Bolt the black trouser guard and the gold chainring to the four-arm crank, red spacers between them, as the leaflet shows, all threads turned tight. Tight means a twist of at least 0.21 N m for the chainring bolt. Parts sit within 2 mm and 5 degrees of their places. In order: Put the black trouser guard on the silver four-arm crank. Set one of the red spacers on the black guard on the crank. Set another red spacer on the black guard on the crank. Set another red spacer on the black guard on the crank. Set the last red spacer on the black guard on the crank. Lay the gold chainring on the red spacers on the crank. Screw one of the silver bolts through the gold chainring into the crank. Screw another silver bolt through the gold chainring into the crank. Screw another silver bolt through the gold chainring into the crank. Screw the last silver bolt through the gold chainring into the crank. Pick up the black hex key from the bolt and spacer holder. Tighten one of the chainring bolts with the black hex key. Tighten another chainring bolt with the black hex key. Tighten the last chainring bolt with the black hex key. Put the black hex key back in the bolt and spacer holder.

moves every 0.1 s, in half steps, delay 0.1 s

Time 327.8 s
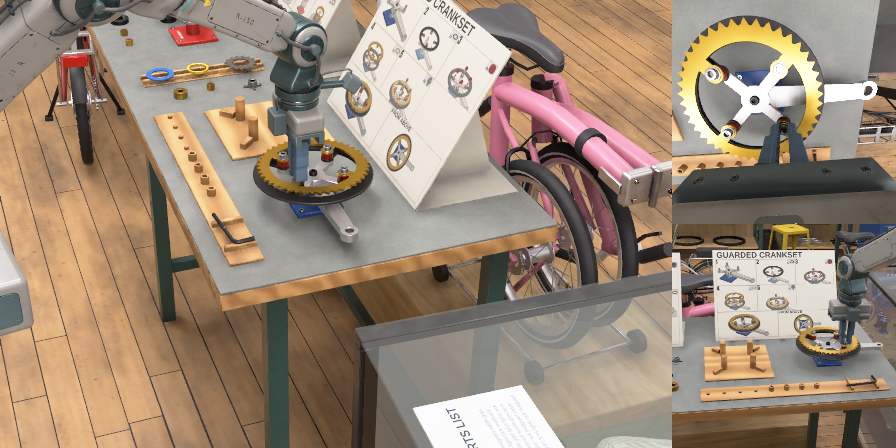C533 R489727635500600500523500403011e424628591

R500500500500614500500
R500500500500616500500
R500500500500616500500
R500500500500616500500
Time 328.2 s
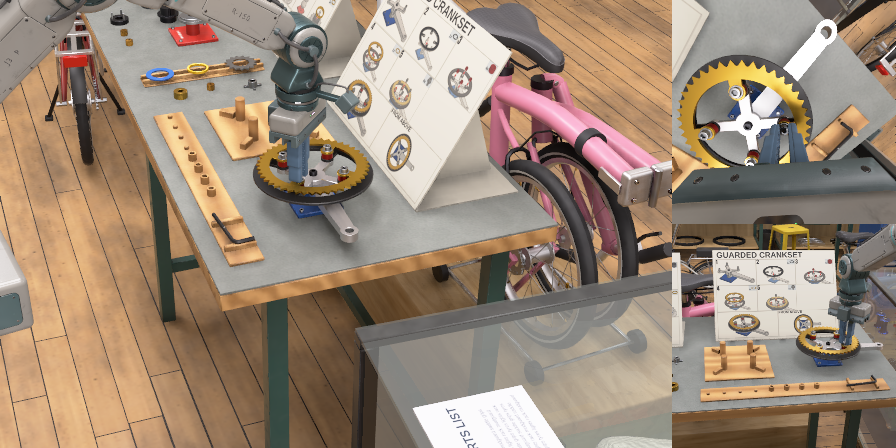C533 R489727635500600500443500418011e422626597

R500500500500616500500
R500500500500616500500
R500500500500616500500
R500500500498616501500
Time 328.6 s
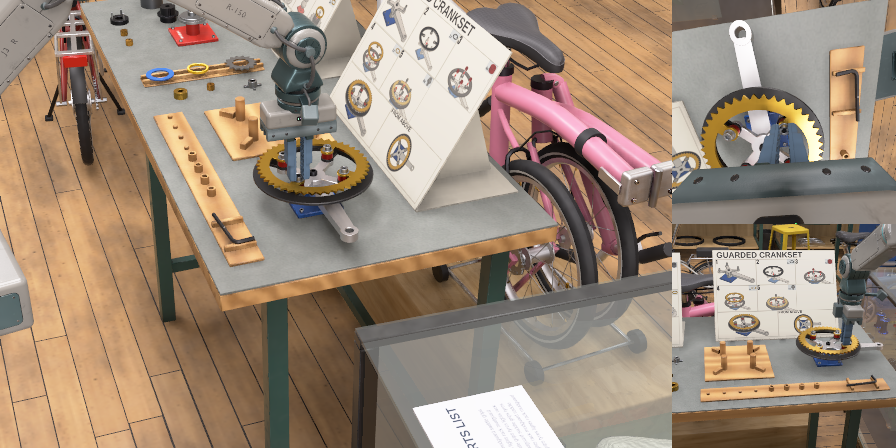C533 R489727635500600501401500487011e419625604

R500500500498616501500
R500500500500616500500
R500500500500616500500
R500500500500616500500
